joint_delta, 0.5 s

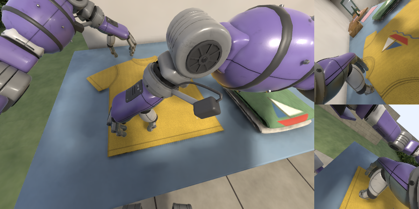R joints 119 32 -76 130 92 -65 0, 340 51 54, 0 0 -100, -13 99 0, 50, tips 15 14 124, 21 79 125, 4 79 125, -12 80 122. L joints 114 29 -54 59 87 -77 -55, 696 144 57, 19 5 -98, -27 96 0, 49, tips 15 -15 124, 21 -79 125, 4 -80 125, -12 -80 122. Torso joints 251. Base. Head 0 52. Camera 207 0 325, 62 0 -79, 0 -100 0

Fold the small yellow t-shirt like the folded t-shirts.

R484486491494509501448501t500500500i500501500m500500500r500500500 L491481502467505506450499t500500500i500500501m500501500r500501500 B500500500
